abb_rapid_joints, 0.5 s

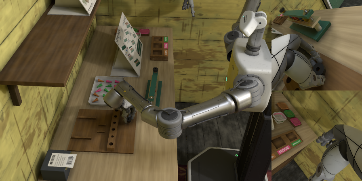R joints 72 134 -58 111 -93 86 -115, 347 -610 332, 0 0 -100, 42 -91 0, 104, tips 9 -10 133, 25 112 135, 7 113 135, -11 113 131. L joints 73 48 -69 84 120 -73 -72, 642 138 28, 0 0 -100, 43 90 0, 28, tips 14 -25 134, 26 -69 135, 6 -69 136, -11 -43 72. Torso joints 639. Base. Camera 447 1370 1189, 10 -78 -61, -99 -12 0
T_ROB_R: MoveAbsJ [71.7,133.8,-57.6,111.2,-92.7,85.8,-115.2], vmax, fine, tool0;
T_ROB_R: g_MoveTo 103.7;
T_ROB_R: Set_thumb [8.8,-9.9,133.1];
T_ROB_R: Set_index [24.9,112.2,134.9];
T_ROB_R: Set_middle [6.5,112.7,135.3];
T_ROB_R: Set_ring [-11.4,113.1,131.3];
T_ROB_L: MoveAbsJ [73.0,48.0,-68.8,84.0,119.7,-73.4,-72.0], vmax, fine, tool0;
T_ROB_L: g_MoveTo 28.1;
T_ROB_L: Set_thumb [14.3,-24.6,134.2];
T_ROB_L: Set_index [26.0,-69.0,135.5];
T_ROB_L: Set_middle [6.5,-68.9,135.7];
T_ROB_L: Set_ring [-11.1,-43.3,71.6];
Set_torso [639.2];
Set_base [0.0,0.0,0.0];

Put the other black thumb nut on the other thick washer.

T_ROB_R: MoveAbsJ [71.7,133.8,-57.6,111.2,-92.6,85.8,-115.3], vmax, fine, tool0;
T_ROB_L: MoveAbsJ [73.6,48.5,-68.3,84.5,120.1,-74.0,-71.3], vmax, fine, tool0;
T_ROB_L: g_MoveTo 11.4;
T_ROB_L: Set_thumb [15.5,-36.8,132.0];
T_ROB_L: Set_index [25.0,-63.2,133.5];
T_ROB_L: Set_middle [6.5,-64.7,133.1];
T_ROB_L: Set_ring [-11.1,-43.4,66.3];
